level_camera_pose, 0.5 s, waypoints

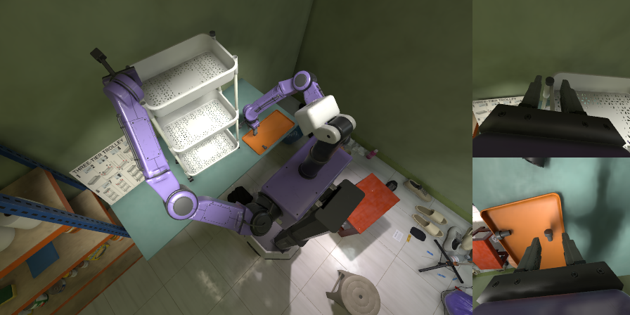R 80 1175 773, 10 99 9, -66 0 75, 42. L -387 496 553, -43 41 80, 88 0 47, 38. Base. Camera 1259, -2 90 44, 100 2 0
R520794443510599509434500575042 L403624388457541580588500547038 B500500500

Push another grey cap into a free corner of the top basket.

R522795442510599509434500575042
